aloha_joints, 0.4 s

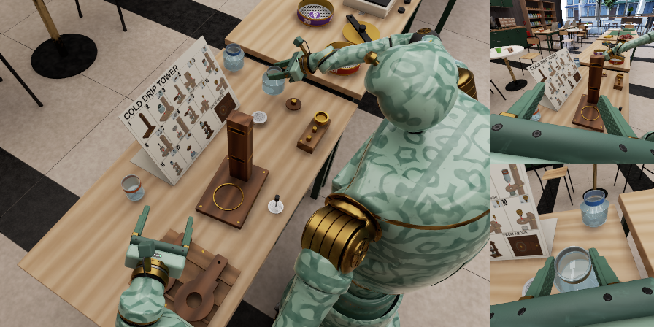R joints 64 59 -80 93 31 -24 -121, 631 -302 138, 80 27 -54, 32 -95 0, 53. L joints -9 47 52 115 -86 96 -94, 380 398 375, 57 -80 -21, -82 -52 -26, 84. Torso joints 296. Base. Camera 16 566 1144, 36 -41 -84, -75 -66 0
[-0.158, 0.814, 0.903, 2.001, -1.495, 1.671, -1.635, 0.76, 1.123, 1.031, -1.405, 1.631, 0.540, -0.419, -2.106, 0.48, 0.296, 0.000, 0.000, 0.000]

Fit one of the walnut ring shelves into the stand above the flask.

[-0.322, 0.845, 0.783, 1.845, -1.527, 1.791, -1.930, 0.76, 1.126, 1.126, -1.413, 1.981, 0.546, -0.552, -2.072, 0.35, 0.296, 0.000, 0.000, 0.000]
